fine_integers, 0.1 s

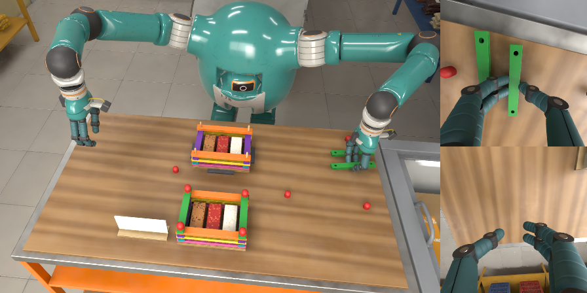R 580 -330 152, 0 0 -100, 100 9 0, 31, tips 0 -24 146, 12 24 146, -12 23 147. L 403 407 29, -2 0 -100, 96 29 -2, 14, tips 0 17 146, 12 -15 147, -12 -15 147. Base. Camera 1143 159 839, -65 -15 -74, -23 97 0
58000,-32992,15212,-21184,-23193,-20,3071,0,-2432,14576,1151,2378,14639,-1152,2320,14657,40346,40749,2915,-18632,-25138,183,1416,0,1657,14554,1151,-1476,14675,-1152,-1462,14722,0,0,0

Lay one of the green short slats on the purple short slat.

58023,-32956,15225,-21184,-23194,-19,3096,0,-2443,14574,1151,2390,14633,-1151,2403,14653,40410,40251,3966,-18679,-25094,193,0,0,1091,14403,1152,-1014,14540,-1152,-870,14525,0,-1,0
